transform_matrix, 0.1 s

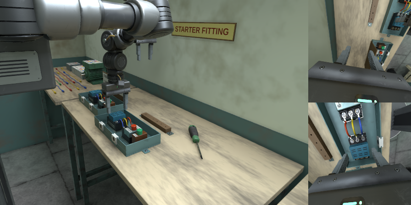R 384 51 915, 0 0 -100, -100 -7 0, 70. L 594 181 1102, 0 0 -100, -100 0 0, 54. Camera 73 -736 1272, 50 78 -36, 85 -53 2
right matrix: 0.070 -0.998 -0.004 0.384 -0.998 -0.070 -0.001 0.051 0.001 0.004 -1.000 0.915; gripper: 0.070
left matrix: -0.002 -1.000 0.001 0.594 -1.000 0.002 0.001 0.181 -0.001 -0.001 -1.000 1.102; gripper: 0.054

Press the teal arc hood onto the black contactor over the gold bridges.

right matrix: 0.070 -0.998 -0.004 0.386 -0.998 -0.070 -0.003 0.020 0.003 0.004 -1.000 0.954
left matrix: -0.001 -1.000 0.002 0.594 -1.000 0.001 0.002 0.180 -0.002 -0.002 -1.000 1.102
